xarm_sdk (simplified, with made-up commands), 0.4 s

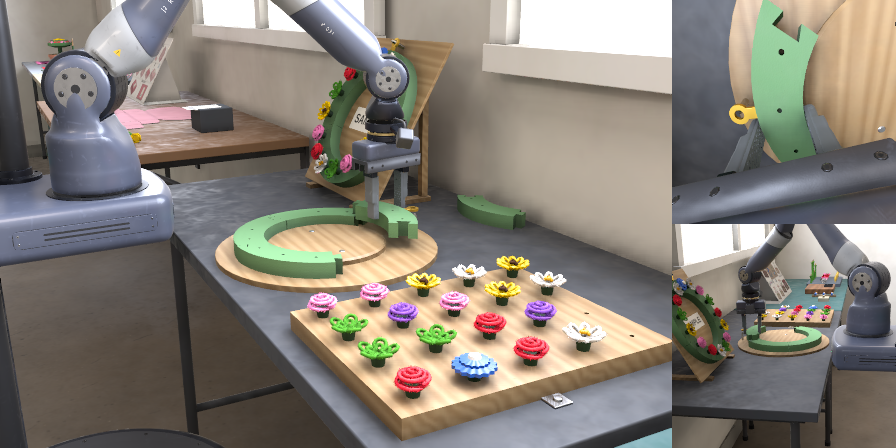R 507 -185 53, 0 0 -100, -99 -14 0, 46. Base. Camera -91 -1260 396, 40 87 -29, 90 -43 -2
arm.set_servo_cartesian([506.6, -185.2, 52.9, -179.8, 0.2, -81.7])
arm.set_gripper_position(354)
base.move(0.0, 0.0, 0.0)

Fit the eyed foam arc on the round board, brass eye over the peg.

arm.set_servo_cartesian([510.5, -184.1, 37.8, -179.8, 0.2, -80.7])
arm.set_gripper_position(352)
